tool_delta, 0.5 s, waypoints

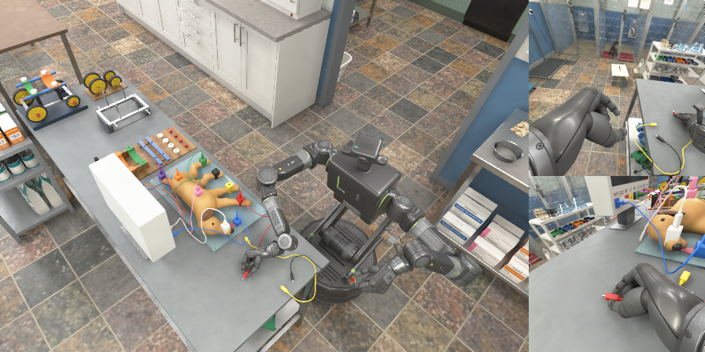R -10 1432 678, -36 71 -61, -86 0 50, 2, tips 16 34 125, 16 59 126, 6 43 74, -10 40 66, -21 39 60. L 378 1194 549, -60 74 30, 45 1 89, 15, tips 15 -26 124, 15 -68 126, 6 -43 74, -10 -40 66, -21 -39 59. Base. Camera 1446, 3 76 65, 100 -5 0

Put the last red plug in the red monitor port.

R527501473500500501498t500514495i502486495m500500495r500500495l501501496 L500500500500500500501t500500500i500501500m500499499r500500500l500500500 B500500500
